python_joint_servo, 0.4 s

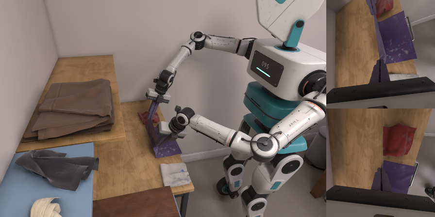R joints 96 32 -124 78 -93 44 137, 626 -220 863, 35 5 -93, -93 -5 -36, 2. L joints 59 17 -66 73 -123 63 -43, 614 6 860, 35 -37 -86, -93 -5 -36, 2. Torso joints 402. Base. Camera 764 756 1575, -18 -81 -55, -98 20 3
right.servo_j([1.678, 0.561, -2.168, 1.358, -1.621, 0.774, 2.393])
right.gripper.move(0.002)
left.servo_j([1.025, 0.297, -1.148, 1.268, -2.151, 1.093, -0.748])
left.gripper.move(0.002)
torso.move(0.402)
base.move(0.000, 0.000, 0.000)

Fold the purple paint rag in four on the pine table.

right.servo_j([1.657, 0.673, -2.132, 1.551, -1.843, 0.783, 2.569])
right.gripper.move(0.000)
left.servo_j([0.963, 0.364, -1.174, 1.454, -2.257, 1.086, -0.622])
left.gripper.move(0.000)
